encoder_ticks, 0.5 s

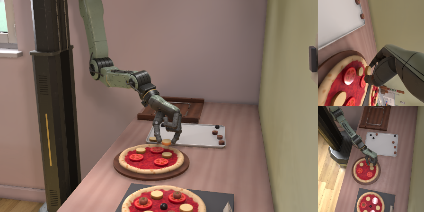R joints 46 10 88 9 -46 -66, 521 -454 882, 3 -65 -76, 100 5 0, 20, tips 19 28 149, 20 80 150, 8 53 85, -14 49 76. Torso joints 737. Camera 703 -1716 1404, -16 94 -30, 99 17 0
2573,2160,3053,2148,1525,1297,20,19,28,149,20,80,150,8,53,85,-14,49,76,737

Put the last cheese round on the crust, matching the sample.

2661,2214,2956,2123,1574,1321,16,20,30,148,20,78,150,8,53,85,-14,49,76,737
